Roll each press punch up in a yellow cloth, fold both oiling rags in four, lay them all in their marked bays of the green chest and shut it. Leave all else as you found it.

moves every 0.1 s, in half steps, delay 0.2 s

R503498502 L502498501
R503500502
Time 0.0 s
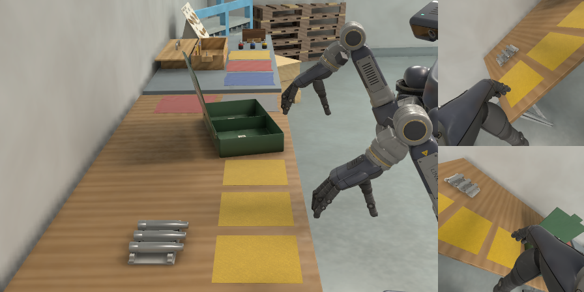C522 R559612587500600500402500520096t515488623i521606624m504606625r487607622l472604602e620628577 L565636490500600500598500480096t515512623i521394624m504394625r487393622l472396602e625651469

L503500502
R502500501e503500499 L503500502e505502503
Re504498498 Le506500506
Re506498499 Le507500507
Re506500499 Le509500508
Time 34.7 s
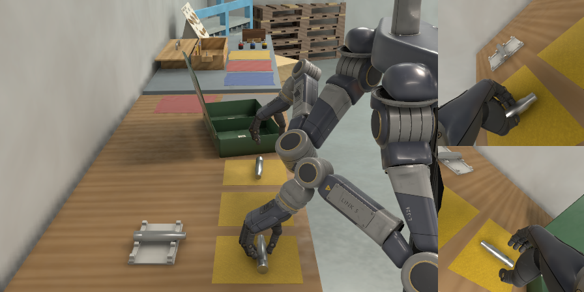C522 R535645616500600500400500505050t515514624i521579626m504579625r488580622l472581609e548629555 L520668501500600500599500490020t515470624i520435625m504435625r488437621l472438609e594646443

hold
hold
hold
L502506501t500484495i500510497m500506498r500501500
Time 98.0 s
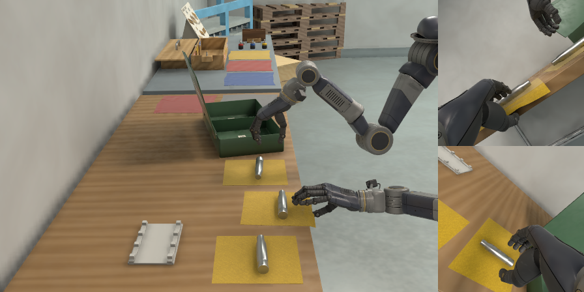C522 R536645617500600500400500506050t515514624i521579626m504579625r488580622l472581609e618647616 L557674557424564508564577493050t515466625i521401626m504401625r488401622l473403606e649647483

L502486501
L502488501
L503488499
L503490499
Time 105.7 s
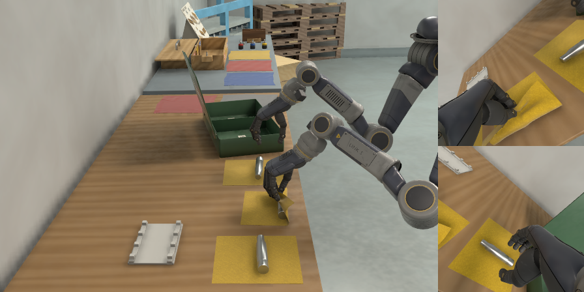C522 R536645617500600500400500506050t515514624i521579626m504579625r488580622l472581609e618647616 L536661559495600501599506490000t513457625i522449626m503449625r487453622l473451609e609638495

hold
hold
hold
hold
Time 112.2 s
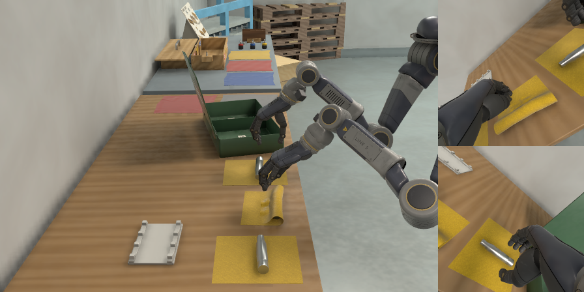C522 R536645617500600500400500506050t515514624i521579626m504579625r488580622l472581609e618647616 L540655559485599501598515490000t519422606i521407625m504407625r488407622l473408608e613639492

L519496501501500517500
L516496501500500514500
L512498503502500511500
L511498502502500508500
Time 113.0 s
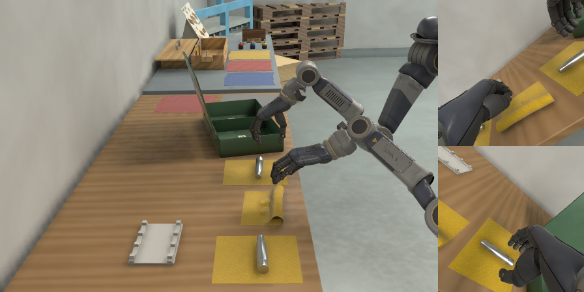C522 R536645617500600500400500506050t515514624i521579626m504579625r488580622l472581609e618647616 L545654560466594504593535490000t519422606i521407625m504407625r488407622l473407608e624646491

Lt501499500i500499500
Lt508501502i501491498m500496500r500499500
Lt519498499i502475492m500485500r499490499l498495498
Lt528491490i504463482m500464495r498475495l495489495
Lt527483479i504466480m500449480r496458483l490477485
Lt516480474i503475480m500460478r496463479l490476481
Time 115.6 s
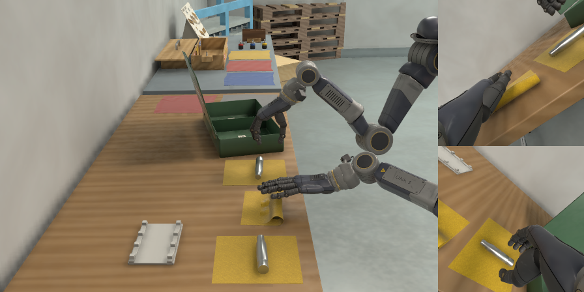C522 R536645617500600500400500506050t515514624i521579626m504579625r488580622l472581609e618647616 L545675559453588505588547490030t555396575i527357597m504346602r482355598l460379588e643653493

L503514499
L503510499
L502508501
L502506501
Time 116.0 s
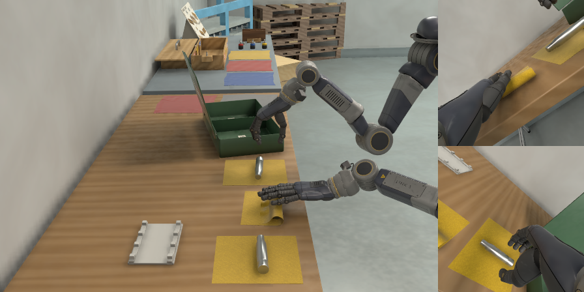C522 R536645617500600500400500506050t515514624i521579626m504579625r488580622l472581609e618647616 L545679559453588505588547490030t555396575i527357597m504346602r482355598l460379588e644654494

hold
hold
hold
hold
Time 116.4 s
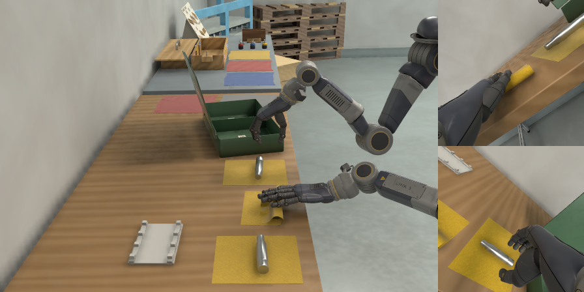C522 R536645617500600500400500506050t515514624i521579626m504579625r488580622l472581609e618647616 L545680559453588505588547490030t555396575i527357597m504346602r482355598l460379588e644654494

L502500501
L502502501
hold
hold
L503500499
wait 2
L502500501
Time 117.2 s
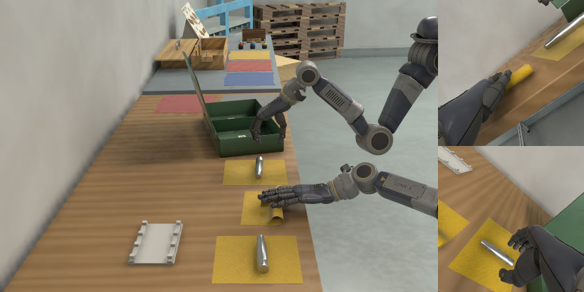C522 R536645617500600500400500506050t515514624i521579626m504579625r488580622l472581609e618647616 L546681559453588505588547490030t555396575i527357597m504346602r482355598l460379587e644654494

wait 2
L503498499
L506498499
L508498498l500497497
L510498499
L513500502
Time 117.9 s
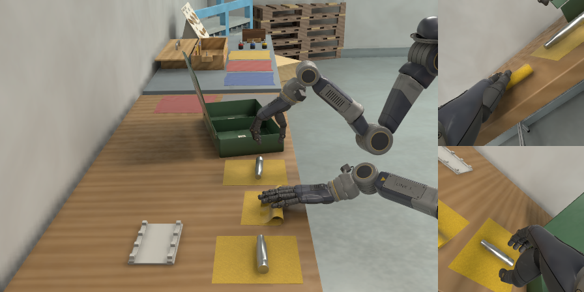C522 R536645617500600500400500506050t515514624i521579626m504579625r488580622l472581609e618647616 L546681559453588505588547490030t555396575i527357597m504346602r482355598l460378587e645654493

L514500500
L514498497
L513498499l500501500
L514500500
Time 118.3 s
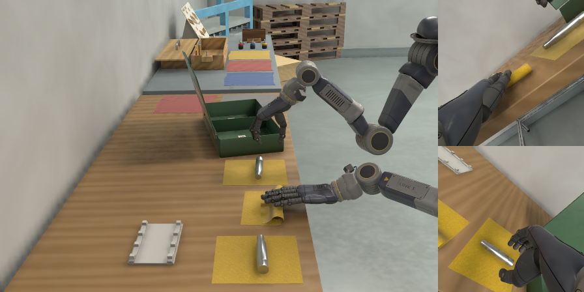C522 R536645617500600500400500506050t515514624i521579626m504579625r488580622l472581609e618647616 L549681559453588505588547490030t555396575i527357597m504346602r482355598l460376584e646653492

L512500501l500501501
L510498499
L507498500
L507500500
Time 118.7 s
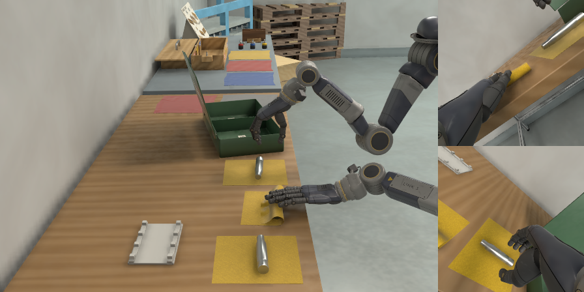C522 R536645617500600500400500506050t515514624i521579626m504579625r488580622l472581609e618647616 L551681559453588505588547490030t555396575i527357597m504346602r482355598l460377585e647653491

hold
hold
hold
hold
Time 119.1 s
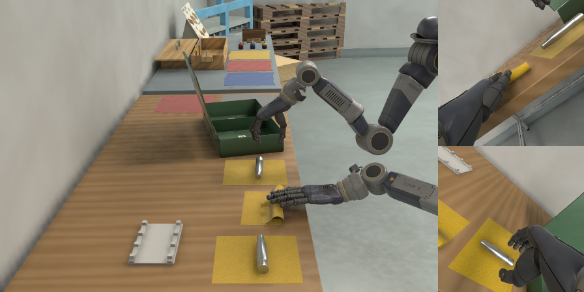C522 R536645617500600500400500506050t515514624i521579626m504579625r488580622l472581609e618647616 L552681558453588505588547490030t555396575i527357597m504346602r482355598l460377585e647653491

L499498502
L494498501
L492498502
L491498503
L489498502
L489500502
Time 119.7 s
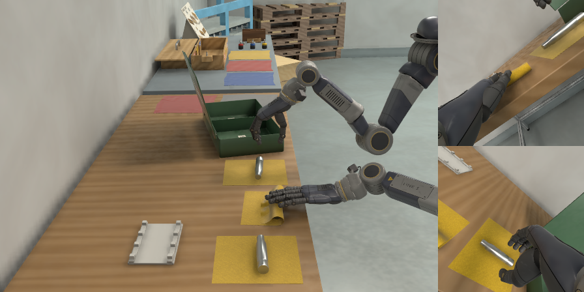C522 R536645617500600500400500506050t515514624i521579626m504579625r488580622l472581609e618647616 L550681559454588505588547490030t555396575i527357597m504346602r482355598l460377585e646653492

L489500502
L491500503
L493500503
L496502499
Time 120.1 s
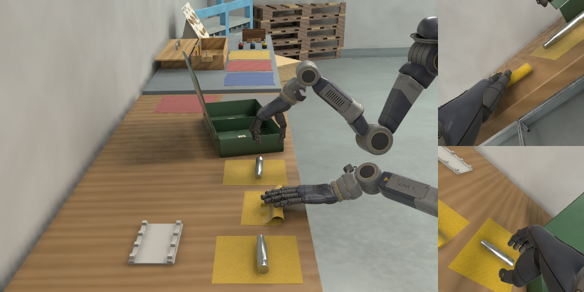C522 R536645617500600500400500506050t515514624i521579626m504579625r488580622l472581609e618647616 L547681559454588505588547490030t555396575i527357597m504346602r482355598l460377585e645654494

L500504500
hold
L502502501
hold
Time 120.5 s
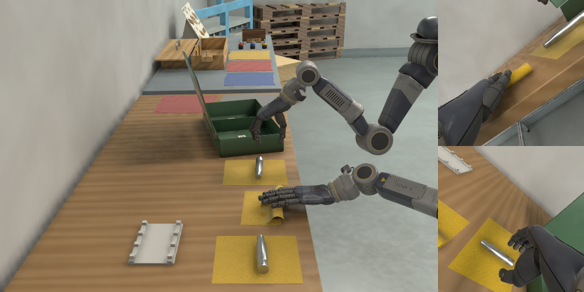C522 R536645617500600500400500506050t515514624i521579626m504579625r488580622l472581609e618647616 L546681559453588505588547490030t555396575i527357597m504346602r482355598l460377585e645654494

hold
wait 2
L504498501
L507498500
L508500498
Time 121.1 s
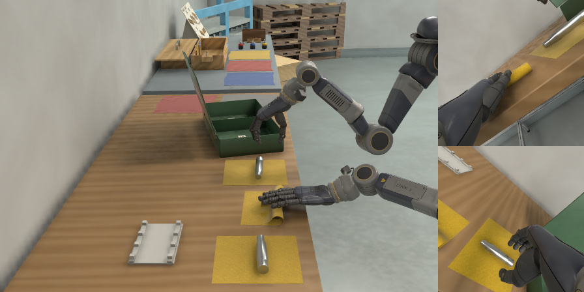C522 R536645617500600500400500506050t515514624i521579626m504579625r488580622l472581609e618647616 L546682559453588505588547490030t555396575i527357597m504346602r482355598l460377585e645654494

L510500499
L513500499
L514500500l499501501
L513498499
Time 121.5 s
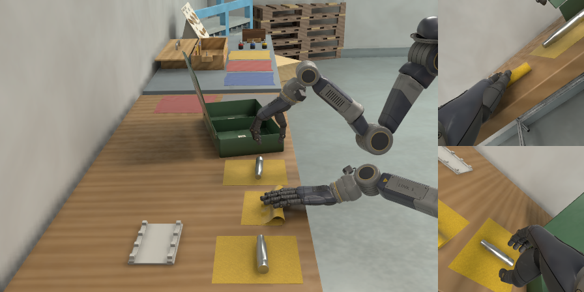C522 R536645617500600500400500506050t515514624i521579626m504579625r488580622l472581609e618647616 L548682559453588505588547490030t555396575i527357597m504346602r482355598l460376584e646654493

L513500499
L513500499l500502502
L513500499
L510500499
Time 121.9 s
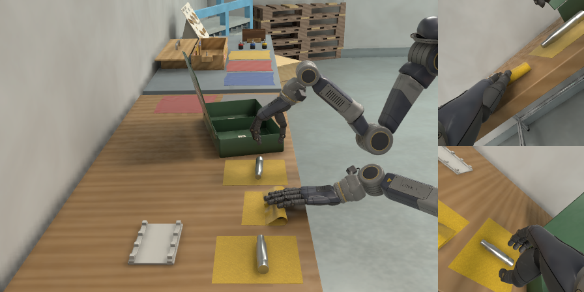C522 R536645617500600500400500506050t515514624i521579626m504579625r488580622l472581609e618647616 L550682559453588505588547490030t555396575i527356597m504346602r482355598l459377584e647653492

L507500500i500501500
L507500500i500501500l501501502
hold
Ll501501501
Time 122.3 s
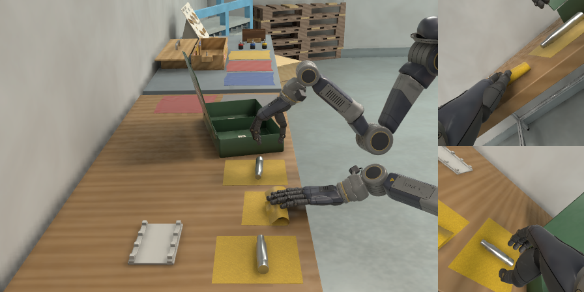C522 R536645617500600500400500506050t515514624i521579626m504579625r488580622l472581609e618647616 L552682558453588505588547490030t555396575i527356596m504346602r482355598l460378586e648653491

Li500501501
hold
hold
Li500501502l500499500
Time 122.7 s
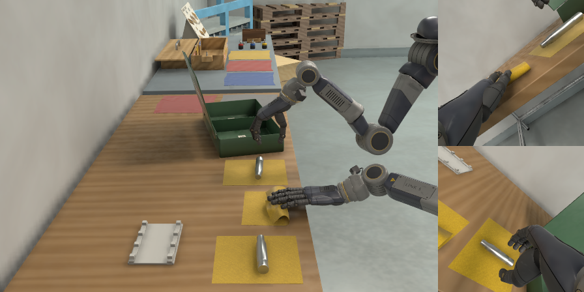C522 R536645617500600500400500506050t515514624i521579626m504579625r488580622l472581609e618647616 L552682558453588505588547490030t555396575i527356596m504346602r482355598l461378586e648653491

hold
L504500501
L507500500l499500500
L508500498
L510500499i500502503l500500499
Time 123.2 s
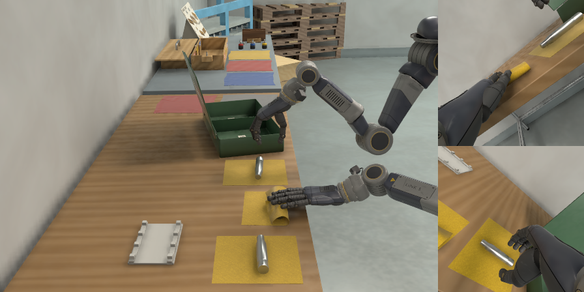C522 R536645617500600500400500506050t515514624i521579626m504579625r488580622l472581609e618647616 L552682558453588505588547490031t555396575i527356596m504346602r482355597l461377586e648652490

L513500499
L513500499i500503503l501500500
L513500499l500501501
L513502499
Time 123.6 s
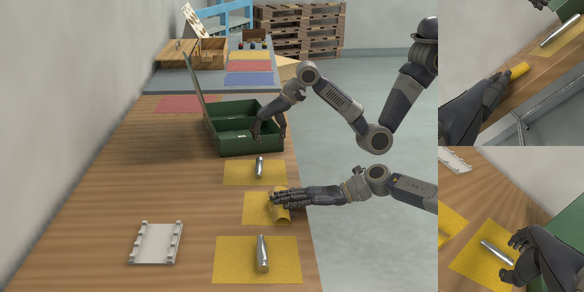C522 R536645617500600500400500506050t515514624i521579626m504579625r488580622l472581609e618647616 L554681558453588505588547490031t555396575i527355596m504346602r482355597l461379588e649652489

L513502499i499503503l500501500
L513500499l499496495
L510500499
L507502500r500502502l499496495
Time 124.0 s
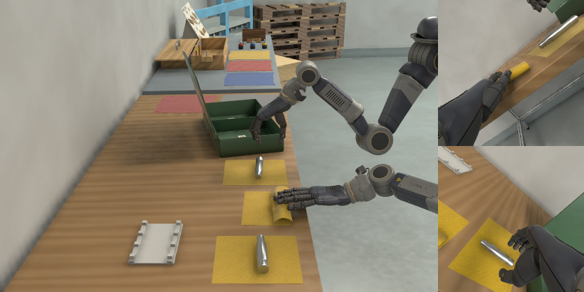C522 R536645617500600500400500506050t515514624i521579626m504579625r488580622l472581609e618647616 L557681558453588505587547490030t555396575i527356596m504346602r482354596l461382591e650651488

L506502499i500503503
L506502499l500501501
Lm500501501l499498497
Li500501502
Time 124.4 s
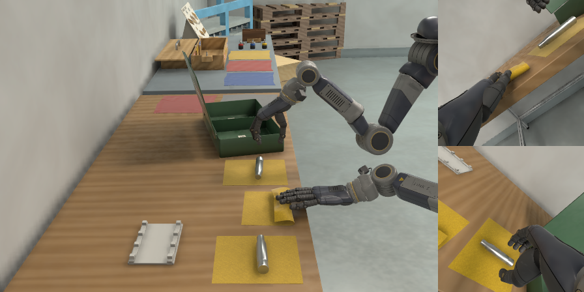C522 R536645617500600500400500506050t515514624i521579626m504579625r488580622l472581609e618647616 L558681558453588505587548490030t555396575i526358598m504346601r482355597l461380588e650650487

Li500500501m501502501
Ll500497496
Li501501501
Li501500500r500502502
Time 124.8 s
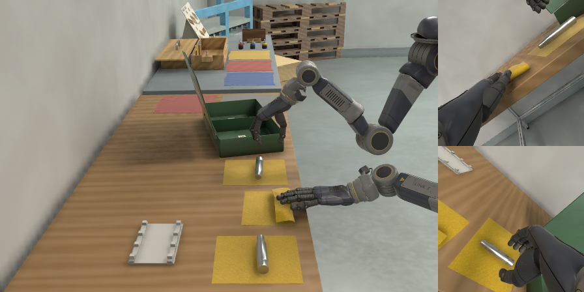C522 R536645617500600500400500506050t515514624i521579626m504579625r488580622l472581609e617647616 L558681558453588505587548490030t555396575i526357598m504346601r482355597l460380589e650650487

hold
L502498501m500502502
L502496501r500502503
L499490502i500500499
L499482502m499501502
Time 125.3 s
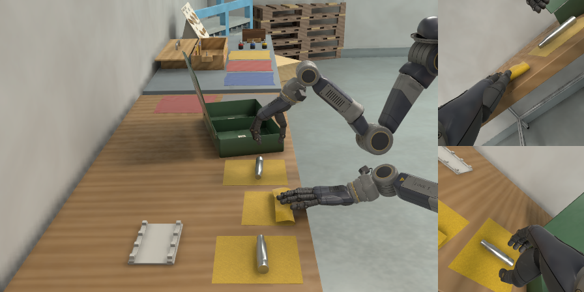C522 R536645617500600500400500506050t515514624i521579626m504579625r488580622l472581609e617647616 L558681558453588505588547490029t555396575i527357598m505347601r482355597l461379588e650650487

L499476502r501500500
L497472501m500499499r500499498
L490466501499500494500
L480462501498498484500m500499499
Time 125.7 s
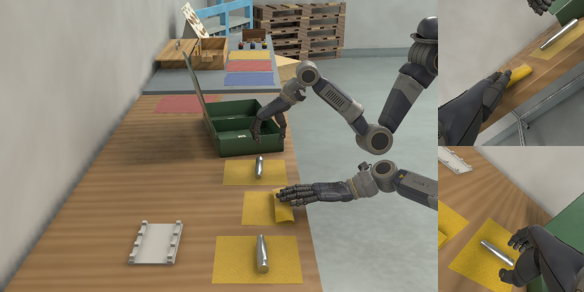C522 R536645617500600500400500506050t515514624i521579626m504579625r488580622l472581609e617647616 L558677558454588505588547490029t555396575i527357597m504348603r483356599l461379588e649651487

L473462504497500479500r500499499
L473462504497500476500
L473464504497500476500
L474464502498498477500
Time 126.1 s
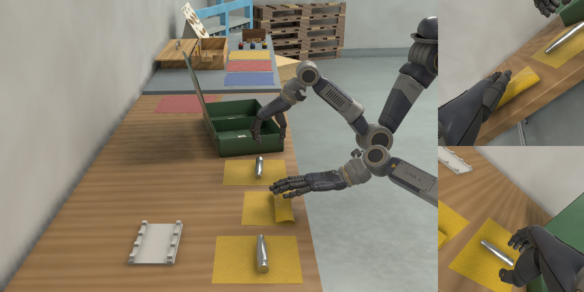C522 R536645617500600500400500506050t515514624i521579626m504579625r488580622l472581609e618647616 L553670558465594504593535490030t555396575i527357597m504347602r483355597l461379588e640653494

L474466502498498482500
L477468502498500484500
L480472501500500486500
L483476501499498487500
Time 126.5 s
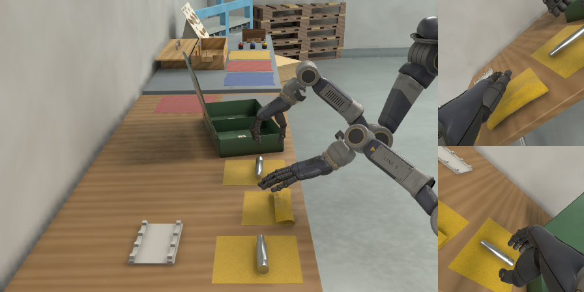C522 R536645617500600500400500506050t515514624i521579626m504579625r488580622l472581609e618647616 L548663558481598502598519490030t555396575i527357597m504347602r483355597l461379588e623648496

L486480503498498489500l500501501
L489482502499500490500l499498497
L492486502500500493500
L494488501499500494500
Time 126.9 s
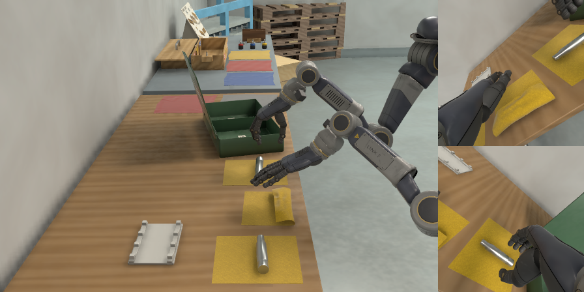C522 R536645617500600500400500506050t515514624i521579626m504579625r488580622l472581609e618647616 L544658559491600501599509491030t555396575i527357597m504347602r483355597l461380589e614643496

L497492501
hold
hold
hold
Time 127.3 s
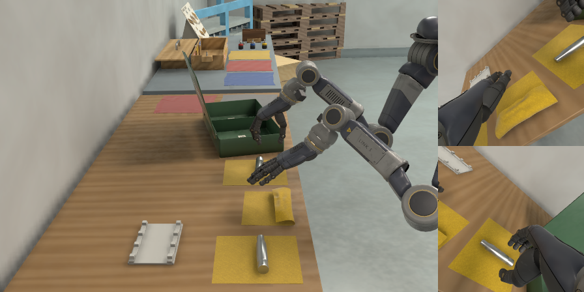C522 R536645617500600500400500506050t515514624i521579626m504579625r488580622l472581609e618647616 L543656559495600500599505491030t555396575i527357597m504347602r483355597l460379588e611641497

Lt506503502i499502503m500501501
Lt521523514i497512513m500509508r500503504l501500500
Lt519552532i496520519m500519515r502511510l502502502
Lt493578544i495529521m500532519r504527520l506507507
Lt449588535i497526515m500529513r504528518l509512510
Lt446564517i498516508m500520507l507508507
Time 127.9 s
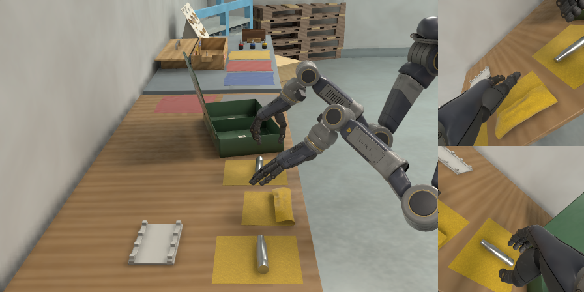C522 R536645617500600500400500506050t515514624i521579626m504579625r488580622l472581609e618647616 L543656559495600500599505491050t576432598i524372612m504362614r484363605l462383592e611641497

Lt460535502i499507503m500513503r501514505l505506505
Lt484515497m500509502l502503502
Lt492501500i500503501m500507501r500506501l501503502
L500502500t496489500i500510501m500512500r500511501l501507504
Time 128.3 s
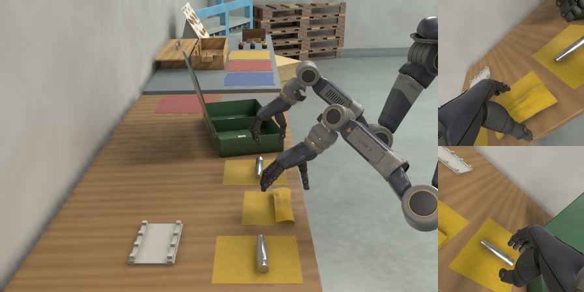C522 R536645617500600500400500506050t515514624i521579626m504579625r488580622l472581609e618647616 L543656559495600500599505490096t520508624i521394624m504390625r487391621l471394601e611641497

L500504500501500498500i500512501m500512500r500513500l501510505
L500508500t500489500i500512500m500511500r500512500l501510505
L499510502499500497500i500512500m500511500r500512500l500511503
L499510502i500512500m500512500r500513500l500511502
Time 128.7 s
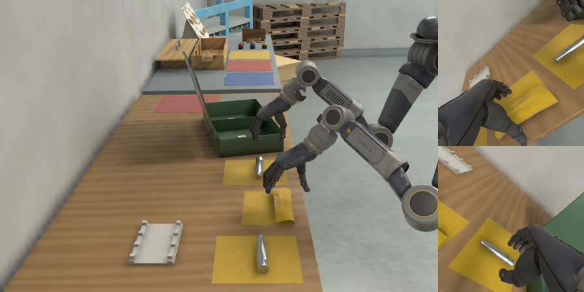C522 R536645617500600500400500506050t515514624i521579626m504579625r488580622l472581609e618647616 L543657559495600501599505490081t515501624i521406625m504404626r487405621l472405607e612641497

L499508502t500498498i500512500m500512500r500512500l500513500
L500506500t500490500i500512500m500512500r500512500l500512500
L500504500t500488500i500512500m500512500r500512500l500510500
L500504500499500497500t500489500i500505500m500511500r500505500l500505500
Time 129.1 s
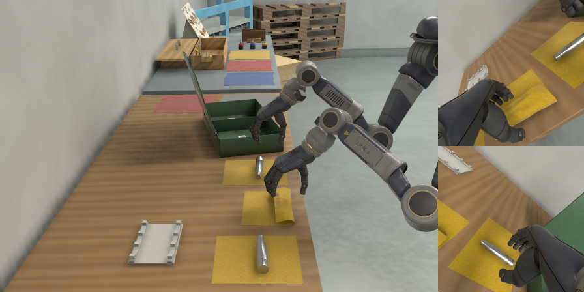C522 R536645617500600500400500506050t515514624i521579626m504579625r488580622l472581609e618647616 L542659559497600500599503490060t515494624i521421625m504418626r487420621l473421609e612642497

Lt500490500i500504500m500506500r500505500l500503500
L502498501t500499500m500501500
Lt500490499i500508499m500504499
Lt500496500i500501500m500501500
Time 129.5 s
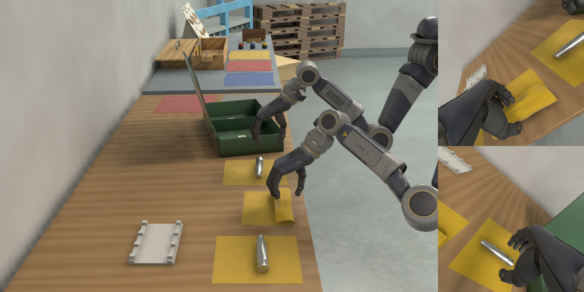C522 R536645617500600500400500506050t515514624i521579626m504579625r488580622l472581609e618647616 L542660559498600500600502490036t515480625i521430626m504430626r487429622l472428609e611641497

Lt500491498i500503499m500503499
Lt500499500i500497500m500499500
L502502501
L502504501t500502501
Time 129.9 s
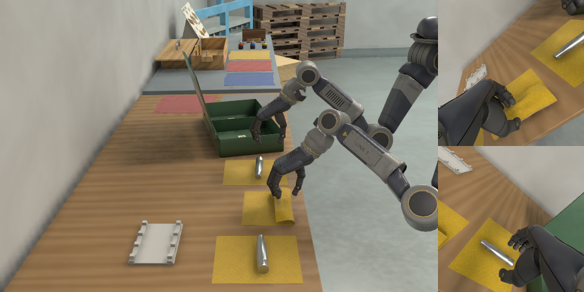C522 R536645617500600500400500506050t515514624i521579626m504579625r488580622l472581609e618647616 L542660559498600500600502490025t515473624i521434625m504432625r487431622l472429609e611641497

L503506499
L503506499
L502508501
L502510501e502500497
